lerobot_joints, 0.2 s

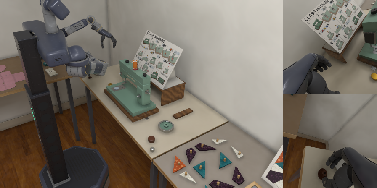R joints -46 64 -74 35 45 -44 29, 352 373 819, 0 0 -100, 49 87 0, 30, tips 15 24 124, 24 69 125, 6 70 125, -10 40 66, -21 39 60. L joints 71 76 -68 93 90 -75 -10, 504 300 1051, -3 -11 -99, -86 50 -3, 69, tips 15 -5 124, 21 -89 126, 4 -89 126, -13 -89 122, -27 -89 109. Torso joints 596. Base. Camera -303 -1429 1879, 45 70 -56, 84 -54 1
{"right_j1.pos": -46.4, "right_j2.pos": 64.3, "right_j3.pos": -74.0, "right_j4.pos": 35.3, "right_j5.pos": 44.5, "right_j6.pos": -44.1, "right_j7.pos": 29.4, "right_grip.pos": 32, "right_thumb_x.pos": 15.3, "right_thumb_y.pos": 24.1, "right_thumb_z.pos": 124.1, "right_index_x.pos": 23.9, "right_index_y.pos": 69.3, "right_index_z.pos": 125.4, "right_middle_x.pos": 5.8, "right_middle_y.pos": 69.7, "right_middle_z.pos": 125.0, "right_ring_x.pos": -10.0, "right_ring_y.pos": 40.1, "right_ring_z.pos": 66.2, "right_little_x.pos": -21.4, "right_little_y.pos": 39.3, "right_little_z.pos": 60.0, "left_j1.pos": 70.7, "left_j2.pos": 76.0, "left_j3.pos": -68.0, "left_j4.pos": 93.2, "left_j5.pos": 89.6, "left_j6.pos": -75.3, "left_j7.pos": -10.2, "left_grip.pos": 72, "left_thumb_x.pos": 15.0, "left_thumb_y.pos": -4.8, "left_thumb_z.pos": 124.4, "left_index_x.pos": 20.9, "left_index_y.pos": -88.7, "left_index_z.pos": 125.8, "left_middle_x.pos": 3.8, "left_middle_y.pos": -88.6, "left_middle_z.pos": 125.6, "left_ring_x.pos": -12.7, "left_ring_y.pos": -88.7, "left_ring_z.pos": 121.9, "left_little_x.pos": -27.4, "left_little_y.pos": -88.9, "left_little_z.pos": 108.9, "t1.pos": 595.9, "forward.pos": 0.0, "left.pos": 0.0, "turn_left.pos": 0.0}

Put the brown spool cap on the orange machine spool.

{"right_j1.pos": -47.6, "right_j2.pos": 63.1, "right_j3.pos": -73.6, "right_j4.pos": 32.6, "right_j5.pos": 44.3, "right_j6.pos": -41.7, "right_j7.pos": 28.8, "right_grip.pos": 32, "right_thumb_x.pos": 15.4, "right_thumb_y.pos": 23.9, "right_thumb_z.pos": 124.1, "right_index_x.pos": 24.2, "right_index_y.pos": 69.4, "right_index_z.pos": 125.6, "right_middle_x.pos": 5.8, "right_middle_y.pos": 69.8, "right_middle_z.pos": 125.1, "right_ring_x.pos": -10.0, "right_ring_y.pos": 40.2, "right_ring_z.pos": 65.7, "right_little_x.pos": -21.1, "right_little_y.pos": 39.3, "right_little_z.pos": 60.0, "left_j1.pos": 70.7, "left_j2.pos": 76.0, "left_j3.pos": -68.0, "left_j4.pos": 93.2, "left_j5.pos": 89.6, "left_j6.pos": -75.3, "left_j7.pos": -10.2, "left_grip.pos": 72, "left_thumb_x.pos": 15.0, "left_thumb_y.pos": -5.1, "left_thumb_z.pos": 124.4, "left_index_x.pos": 20.9, "left_index_y.pos": -89.0, "left_index_z.pos": 125.8, "left_middle_x.pos": 3.8, "left_middle_y.pos": -89.0, "left_middle_z.pos": 125.6, "left_ring_x.pos": -12.6, "left_ring_y.pos": -89.4, "left_ring_z.pos": 121.8, "left_little_x.pos": -27.4, "left_little_y.pos": -88.2, "left_little_z.pos": 108.9, "t1.pos": 595.9, "forward.pos": 0.2, "left.pos": 0.2, "turn_left.pos": 0.0}
